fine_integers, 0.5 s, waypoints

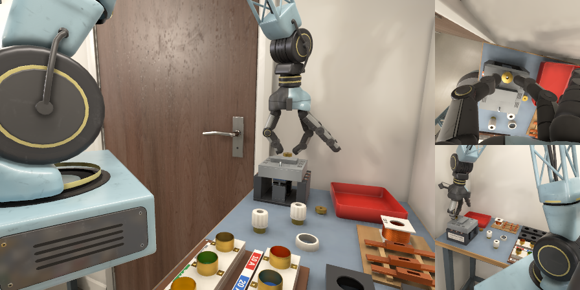R 642 83 140, 13 8 -99, 66 -75 2, 25, tips 0 -25 176, 30 125 157, 0 23 178, -30 124 157. Camera 88 -397 264, 53 83 -17, 84 -54 0
64226,8289,13987,-29001,-10975,-2395,2482,0,-2530,17595,3034,12474,15693,0,2282,17774,-3034,12428,15732

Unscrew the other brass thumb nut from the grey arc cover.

64328,8348,14286,-31700,-83,-788,2465,0,-2549,17579,3034,12504,15675,0,2294,17769,-3034,12461,15703
